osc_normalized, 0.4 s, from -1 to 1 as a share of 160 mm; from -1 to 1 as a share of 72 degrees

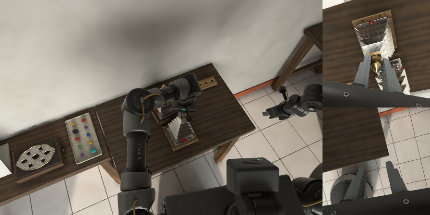R 476 -399 1053, 35 8 -93, 20 -98 0, 36. L 546 13 1025, 0 1 -100, 24 97 1, 21. Base. Camera 39 190 2095, 47 -6 -88, -17 -99 -2

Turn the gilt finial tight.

[0.000, 0.000, 0.000, 0.000, 0.000, 0.000, 0.35, 0.000, 0.000, 0.000, -0.002, 0.001, -0.525, 1.00, 0.000, 0.000, 0.000]
